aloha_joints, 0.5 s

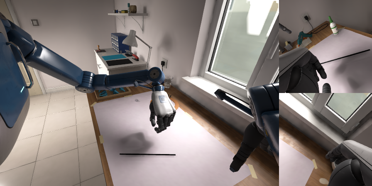R joints 56 53 -59 107 -136 73 -131, 777 -299 183, 0 0 -100, 100 0 0, 136, tips 21 -15 175, 30 148 177, 6 149 178, -18 150 173, -40 147 146. L joints 36 24 -41 92 77 -86 -51, 632 42 49, -13 -4 -99, 10 99 -5, 5, tips 24 -47 155, 25 -85 157, 9 -62 105, -14 -57 94, -30 -55 85. Torso joints 390. Camera 342 -401 566, 35 79 -50, 91 -41 0
[0.632, 0.424, -0.716, 1.608, 1.352, -1.497, -0.884, 0.04, 0.024, -0.047, 0.155, 0.025, -0.085, 0.157, 0.009, -0.062, 0.105, -0.014, -0.057, 0.094, -0.030, -0.055, 0.085, 0.973, 0.932, -1.025, 1.873, -2.370, 1.273, -2.279, 1.00, 0.021, -0.015, 0.175, 0.030, 0.148, 0.177, 0.006, 0.149, 0.178, -0.018, 0.150, 0.173, -0.040, 0.147, 0.146, 0.390]

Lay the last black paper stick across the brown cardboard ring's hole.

[0.656, 0.302, -0.880, 1.612, 1.325, -1.597, -0.947, 0.03, 0.024, -0.047, 0.155, 0.025, -0.085, 0.157, 0.009, -0.062, 0.105, -0.014, -0.057, 0.094, -0.029, -0.055, 0.085, 0.973, 0.931, -1.025, 1.874, -2.370, 1.273, -2.278, 1.00, 0.021, -0.015, 0.175, 0.030, 0.148, 0.177, 0.006, 0.149, 0.178, -0.018, 0.150, 0.173, -0.040, 0.147, 0.146, 0.390]
